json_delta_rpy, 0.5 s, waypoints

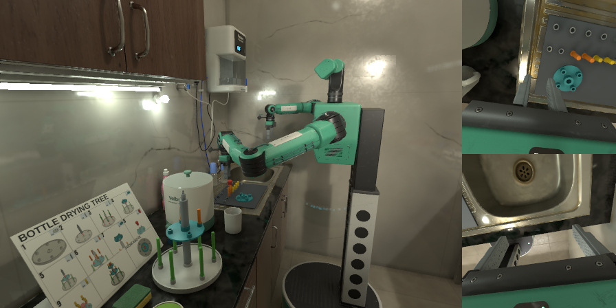R 476 -450 289, 0 0 -100, -1 -100 0, 110. L 579 219 179, 0 1 -100, 0 -100 -1, 27. Base. Camera 119 1425 609, 33 -91 -23, -94 -34 -2

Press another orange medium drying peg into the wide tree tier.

{"right": {"position": {"x": 0.6, "y": -1.1, "z": -0.7}}, "left": {"position": {"x": 29.8, "y": -97.1, "z": -82.9}, "rotation": {"roll": 0.0, "pitch": -0.1, "yaw": 0.0}}, "base": {"forward": 0.0, "left": 0.2, "turn_left": 0.0}}
